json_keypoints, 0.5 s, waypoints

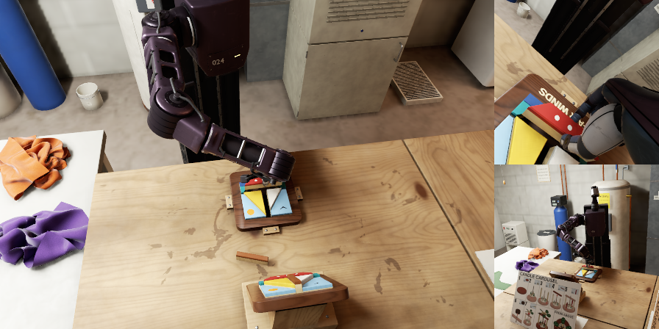R 441 -52 73, 0 1 -100, -94 35 0, 9, tips 12 23 104, 13 53 105, 5 38 53, -9 35 47, -18 35 43. Base. Camera 943 -378 874, -55 30 -78, 48 88 0
{"arm": {"points": [440.7, -53.3, 193.4, 454.5, -57.4, 73.4, 426.9, -47.1, 73.5], "thumb": [12.4, 23.5, 104.0], "index": [12.7, 53.1, 105.1], "middle": [5.3, 37.9, 52.6], "ring": [-8.8, 35.2, 47.4], "little": [-18.2, 34.8, 42.8]}, "base": [0.0, 0.0, 0.000]}

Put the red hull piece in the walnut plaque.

{"arm": {"points": [440.2, -54.1, 189.1, 449.2, -57.3, 69.1, 430.4, -50.4, 69.2], "thumb": [13.8, 38.9, 99.2], "index": [14.8, 38.2, 99.6], "middle": [5.3, 38.0, 52.5], "ring": [-8.6, 34.9, 47.7], "little": [-17.8, 34.8, 42.6]}, "base": [0.0, 0.1, 0.000]}
